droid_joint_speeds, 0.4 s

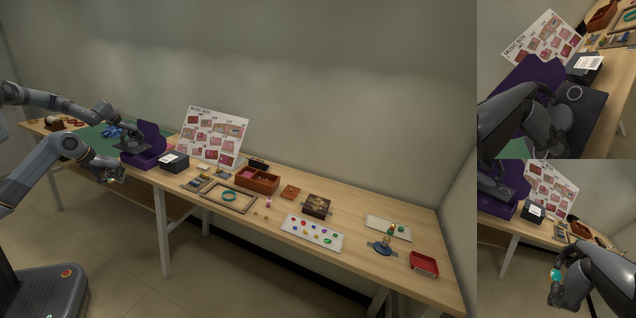R joints 15 25 -26 127 20 -89 24, 518 -104 141, 1 4 -100, 94 35 2, 12, tips 17 26 108, 25 64 109, 6 45 63, -14 43 57. L joints 18 69 -34 124 30 -77 73, 549 295 121, 1 1 -100, -94 -34 -1, 31, tips 17 -14 112, 27 -79 113, 6 -45 63, -14 -43 56. Torso joints 677. Base. Camera 745 -977 670, 27 85 -45, 96 -26 7

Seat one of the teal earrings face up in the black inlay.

[0.00, 0.00, 0.00, 0.00, 0.00, 0.00, 0.00, 1.00, 0.000, 0.000, 0.000, 0.000, 0.000, 0.000, 0.000, 0.000, 0.000, 0.000, 0.000, 0.000, 0.02, -0.13, -0.11, -0.28, -0.10, 0.21, -0.09, 0.83, 0.000, 0.000, 0.000, 0.000, 0.000, 0.000, 0.000, 0.000, 0.000, 0.000, 0.000, 0.000, 0.000, 0.000, 0.000, 0.000]
